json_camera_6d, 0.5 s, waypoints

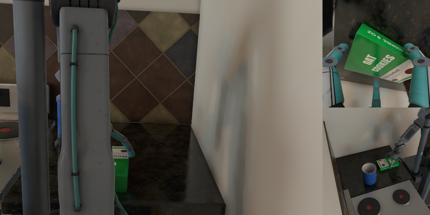R -145 153 968, 21 89 41, -9 -40 91, 139, tips 0 -77 146, 67 39 147, -67 39 147. Camera 448, 5 -96 -26
{"arm": {"position": [-0.145, 0.153, 0.968], "rotation": [-0.975, 0.222, 0.007, -0.086, -0.405, 0.910], "gripper": 0.139, "thumb": [0.000, -0.077, 0.146], "index": [0.067, 0.039, 0.147], "middle": [-0.067, 0.039, 0.147]}}

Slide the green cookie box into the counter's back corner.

{"arm": {"position": [-0.080, 0.135, 1.041], "rotation": [-0.944, 0.324, 0.062, -0.104, -0.470, 0.877], "gripper": 0.139, "thumb": [0.000, -0.078, 0.147], "index": [0.066, 0.039, 0.147], "middle": [-0.067, 0.039, 0.147]}}
